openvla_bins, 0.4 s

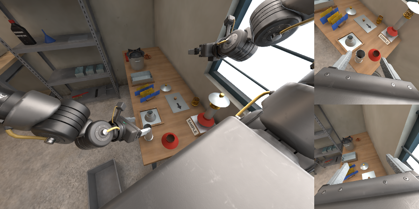R 219 -265 512, -16 -41 90, 98 -18 9, 110. L -78 92 476, 46 3 89, 80 42 -43, 84. Base. Camera 698, 0 -64 -77

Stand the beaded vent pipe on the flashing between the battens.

128 128 128 128 128 128 255 134 159 191 107 96 125 195 128 128 128
